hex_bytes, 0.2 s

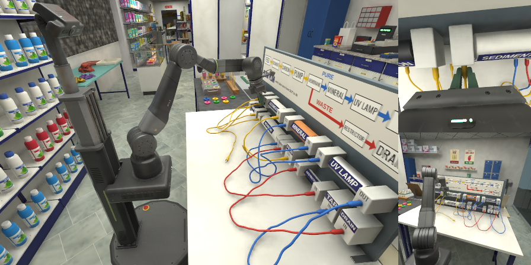R 333 424 1025, 32 95 2, 8 0 -100, 12. Base. Camera 635, -2 51 86, 100 5 0

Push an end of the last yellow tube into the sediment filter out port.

7FB8027F9800800800B9A7FA7FF800
